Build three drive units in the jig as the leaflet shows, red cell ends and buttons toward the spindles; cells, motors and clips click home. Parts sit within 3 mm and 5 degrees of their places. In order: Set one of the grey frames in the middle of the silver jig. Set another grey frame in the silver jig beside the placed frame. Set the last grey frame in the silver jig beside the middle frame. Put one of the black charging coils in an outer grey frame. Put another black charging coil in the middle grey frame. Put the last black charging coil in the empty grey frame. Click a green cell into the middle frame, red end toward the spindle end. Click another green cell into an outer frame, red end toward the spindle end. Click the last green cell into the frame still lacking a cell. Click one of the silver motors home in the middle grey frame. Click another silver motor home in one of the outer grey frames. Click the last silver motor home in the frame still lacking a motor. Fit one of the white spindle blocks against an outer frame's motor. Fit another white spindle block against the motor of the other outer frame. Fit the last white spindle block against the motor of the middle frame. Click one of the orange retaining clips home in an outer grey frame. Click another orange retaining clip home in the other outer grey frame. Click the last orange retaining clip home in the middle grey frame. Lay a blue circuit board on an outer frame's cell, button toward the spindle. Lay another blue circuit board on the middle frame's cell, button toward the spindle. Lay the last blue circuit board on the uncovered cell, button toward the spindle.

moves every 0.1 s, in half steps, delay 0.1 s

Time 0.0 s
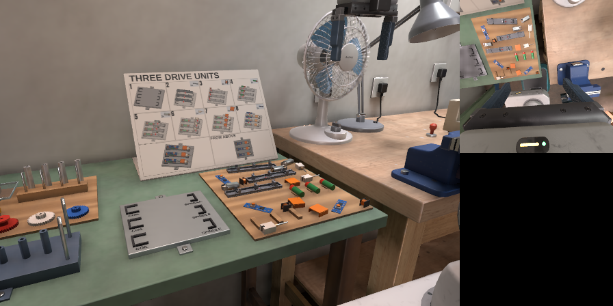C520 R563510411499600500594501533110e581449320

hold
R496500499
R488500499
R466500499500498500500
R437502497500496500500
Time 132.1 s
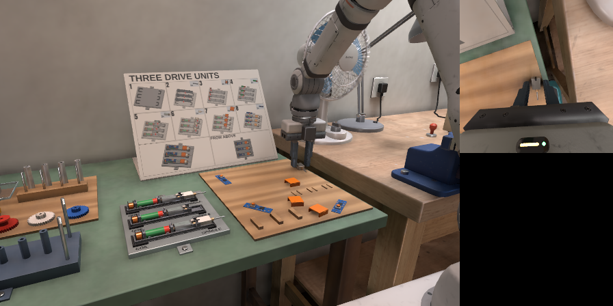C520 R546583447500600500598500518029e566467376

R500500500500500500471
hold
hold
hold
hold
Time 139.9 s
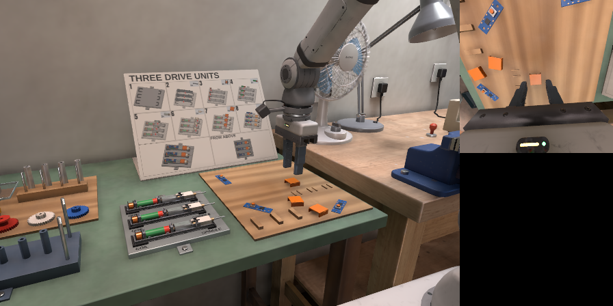C520 R535576421499600500464500593039e565457357

R501530498
R501526498
R500520500
R500512500
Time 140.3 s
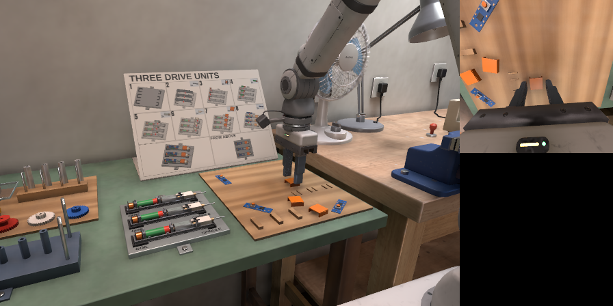C520 R535582421500600500464500593039e564459360

R500508500
hold
hold
R500500500500502500461
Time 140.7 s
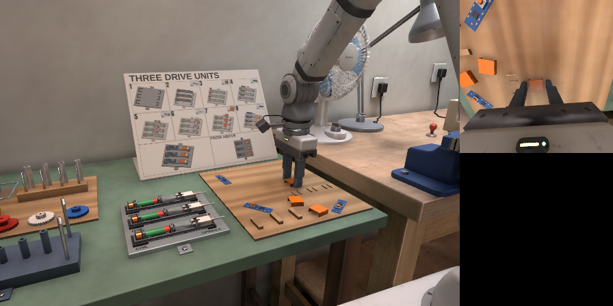C520 R535584421500600500464500593039e563460361

hold
hold
hold
hold
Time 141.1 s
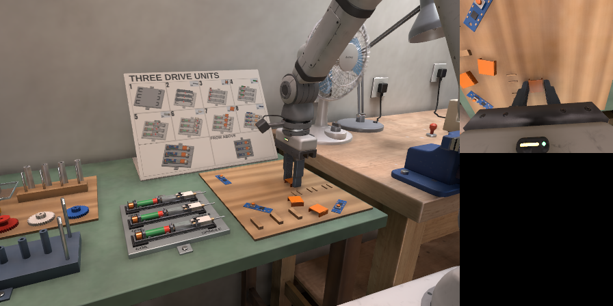C520 R535584421500600500465500594028e563460362

hold
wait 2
R500492500
R498482499
R497468498
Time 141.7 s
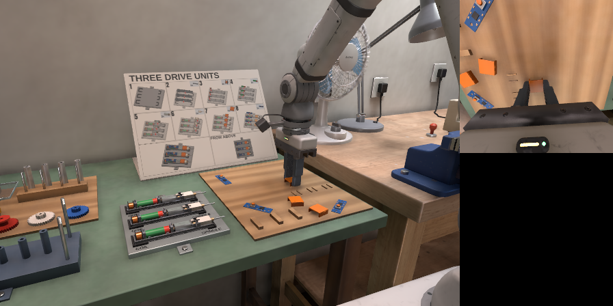C520 R535583421500600500465500594027e563459361

R491458495
R469464488498498499500
R439476481
R406490471496498499500
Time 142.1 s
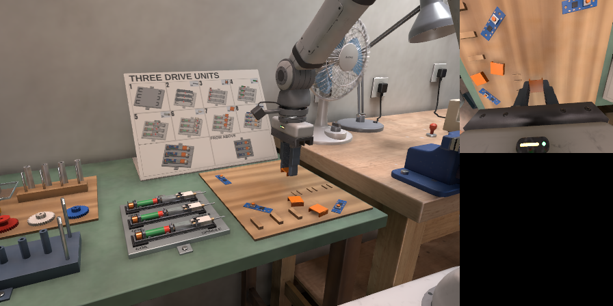C520 R530576419500600500464500593027e564457357

R385498462
R375500459496500499500
R372500456496500499500
R372500456493498499500
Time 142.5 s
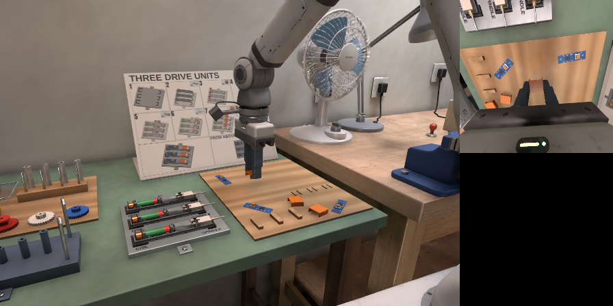C520 R506575411502600497464503593027e554460356

R372500456
R375500459496498499500
R385502462496498499500
R411506471
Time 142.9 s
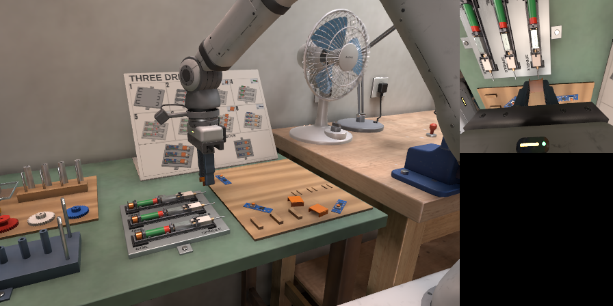C520 R480575402503600493462507592027e540465356

R439510481
R470510490499500502500
R488512496
hold
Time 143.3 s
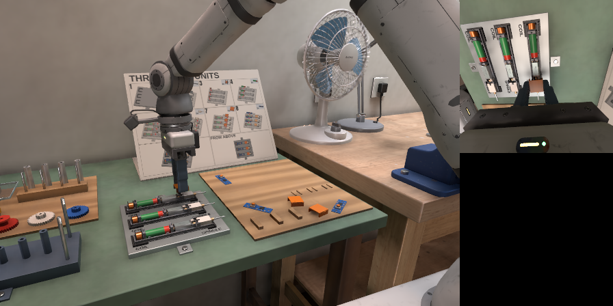C520 R469577398503600492462509592027e532470357

hold
hold
R500502500
R500506500
R500508500
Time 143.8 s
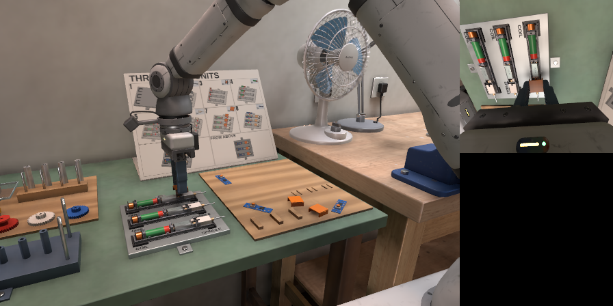C520 R468578398503600492462509592027e531471357

R500508500
R501506498
hold
R501504498505500504500
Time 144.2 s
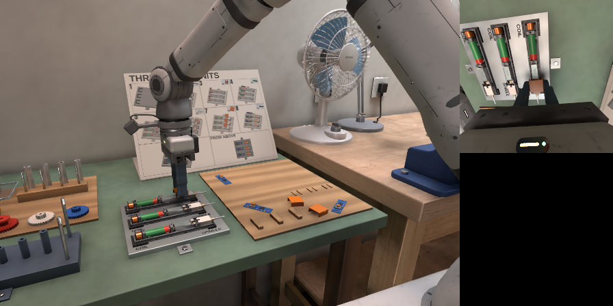C520 R469579398503600492462509592027e531471357

R500508500511500506500
R500512497512500504500
R498514499508500503500
R500518500
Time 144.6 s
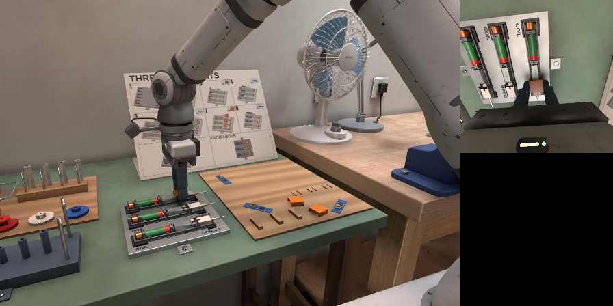C520 R469581398500600498462502592027e532470356

R500526500
R500528500
R500524500
R500510500
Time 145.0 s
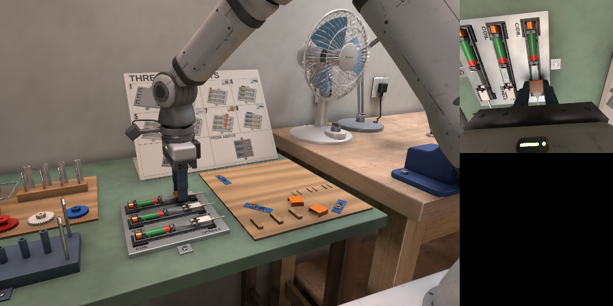C520 R469581398499600500462500592027e531470356

R500498500500500500500
R500494500
hold
hold
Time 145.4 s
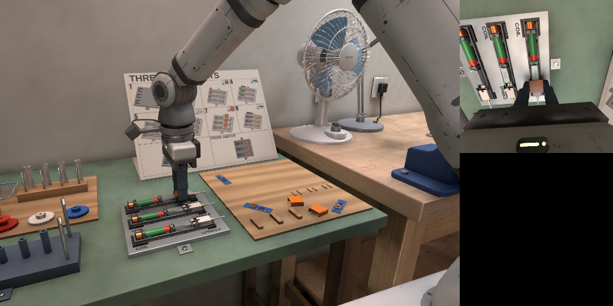C520 R469581398499600500462500592027e532469355

hold
R500502500
R500504500500500500512
hold
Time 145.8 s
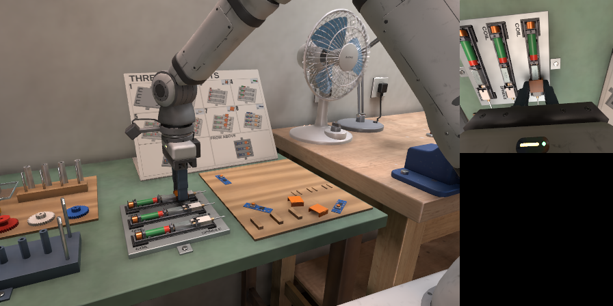C520 R469581398499600500462500592027e532469355

hold
hold
hold
hold
R500494500
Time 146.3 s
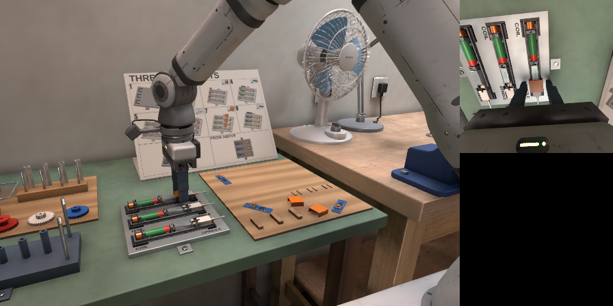C520 R469581398499600500462500592039e532469355

R501486498
R504474498
R513468500500502500500
R538476499500506500500
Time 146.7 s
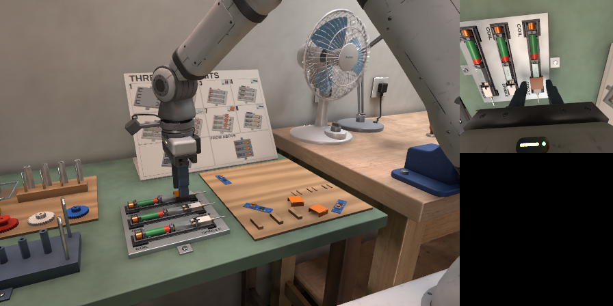C520 R469578398499600500462500592039e533468354

R568490497500510500500
R599496496500512500500
R619498496500516500500
R632498496500518500500
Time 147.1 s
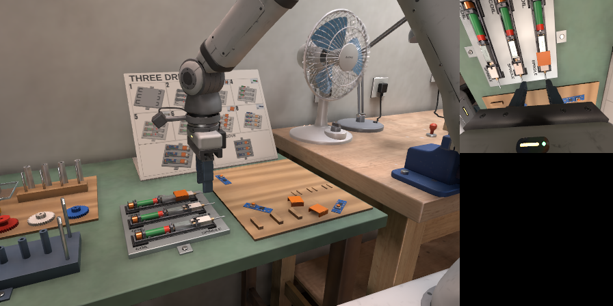C520 R485575398499600500469500595039e542462351

R633498494498518499500
R633500494500518497500
R629500496501518498500
R616500497501516498500
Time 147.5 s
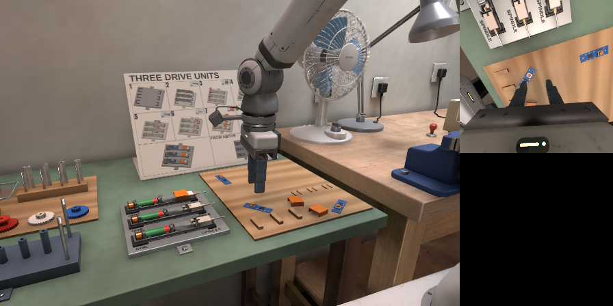C520 R514575397499600500482500598039e558455346

R596498496498514499500
R562500498498508499500
R533500500501504498500
hold
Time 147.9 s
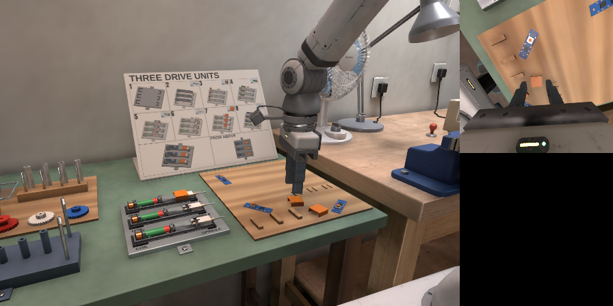C520 R531575396498600499490500600039e568452341

hold
R500500500
hold
R500502500
R502510501
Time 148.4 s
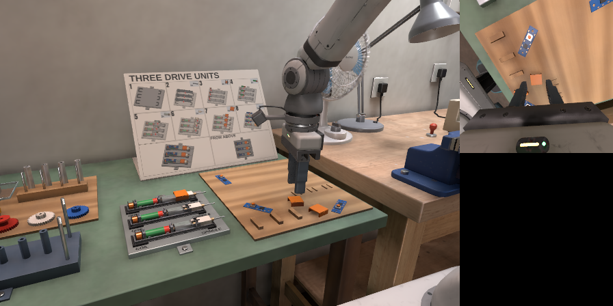C520 R532575396499600500491500600039e569452340

R503520500
R503528500
R500530500
R500526500
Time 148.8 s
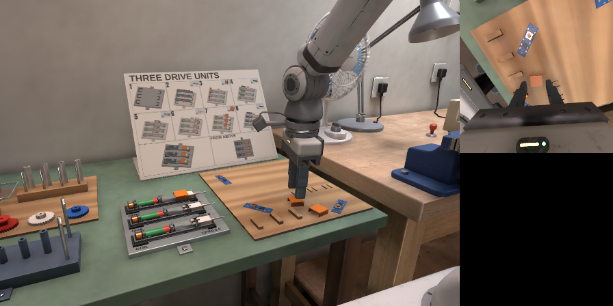C520 R532579396499600500491500600039e567453343

R500520500
R501514498
R500508500
R500504500
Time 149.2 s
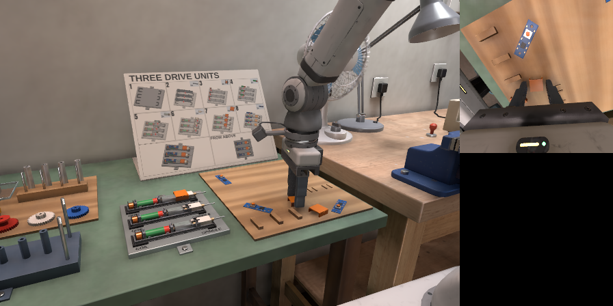C520 R532584396499600500491500600039e565454346

hold
hold
R500498500500500500461
hold
hold
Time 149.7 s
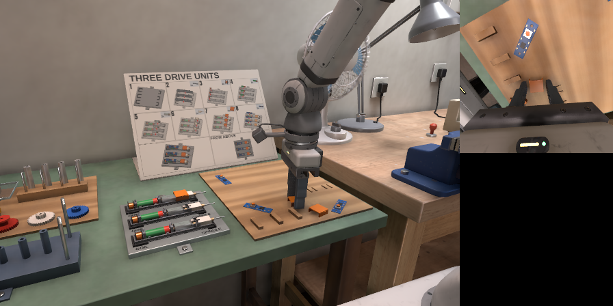C520 R532584396499600500491500600039e565454346

hold
hold
hold
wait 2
R500494500
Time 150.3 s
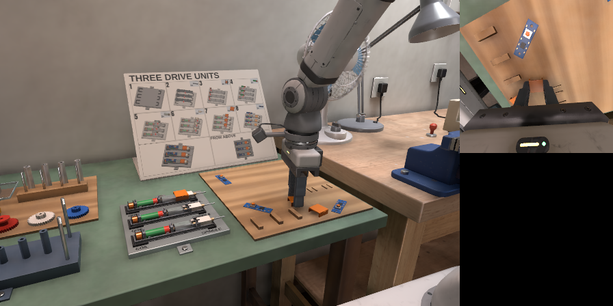C520 R532584396499600500491500600027e565454346

R500484500
R497468498
R489458494498498499500
R467462484498494499500
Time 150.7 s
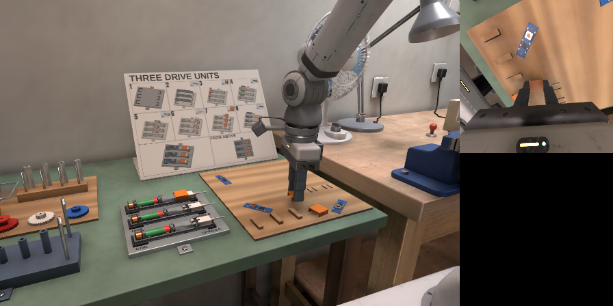C520 R532579396499600500491500600027e566453344

R438478472496490499500
R409490457494486498500
R388496449494482498500
R376500444494480501500
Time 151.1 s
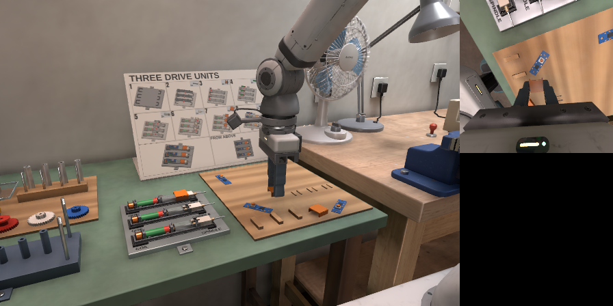C520 R517575389501600497482503598027e564453341

R374502443493478502500
R379502444492478501500
R386502447493480499500
R411504459494486501500
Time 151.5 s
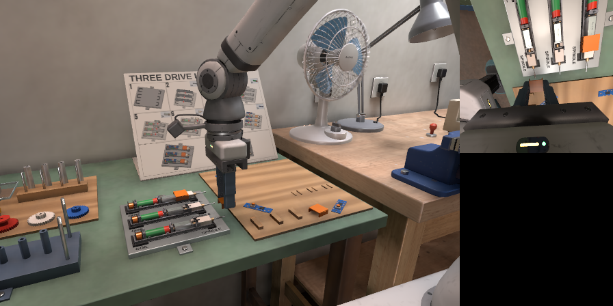C520 R488575376503600493466508594027e548457342

R438508472496490502500
R468510486
R486510495
hold
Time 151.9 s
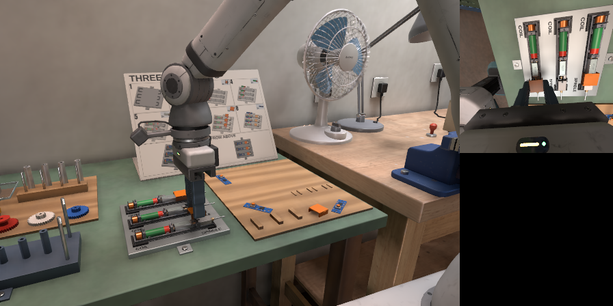C520 R480577372503600491462509592027e542460342

hold
hold
R502504501
R503506500
R503508500
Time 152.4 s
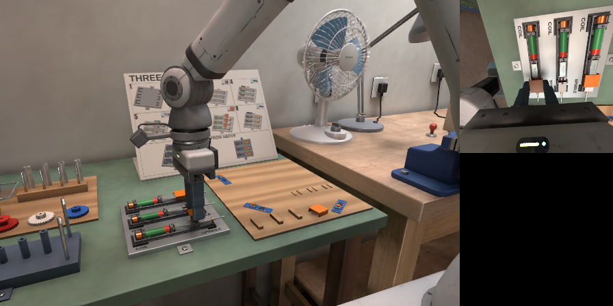C520 R480578372503600491462509592027e541460343

R503508500
R501506498
hold
R501504498506500502500
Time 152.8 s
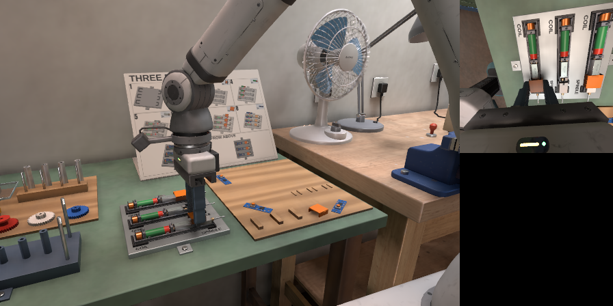C520 R480579372503600491462509592027e541460343

R500508500514500505500
R498510499514500505500
R500514500508500503500
R500520500
